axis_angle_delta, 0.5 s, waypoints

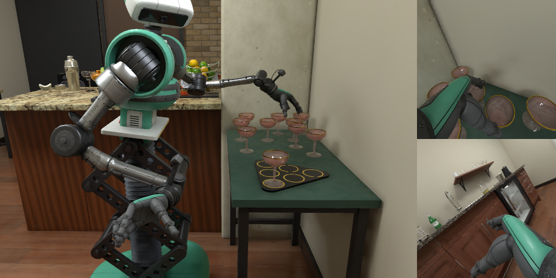R 119 -544 77, 31 -93 -20, -92 -34 17, 96, tips 15 -12 123, 21 106 124, 4 106 125, -13 107 122, -28 104 102. L 623 313 160, 36 -37 -86, -71 -70 0, 96, tips 15 12 123, 24 -106 124, 6 -107 125, -10 -40 66, -21 -39 59. Base. Camera 271 -1140 465, -3 96 -28, 100 3 -1

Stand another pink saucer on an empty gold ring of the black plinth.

right position: 0.0 0.0 0.0
left position: 2.8 8.2 -1.8; rotation: -0.06 0.03 1.00 2.7; thumb: 0.0 0.0 0.0; index: -0.1 0.0 0.0; middle: 0.0 0.0 0.0; ring: 0.0 0.0 -0.1; little: 0.0 0.0 0.0
base: 0.0 0.0 0.0
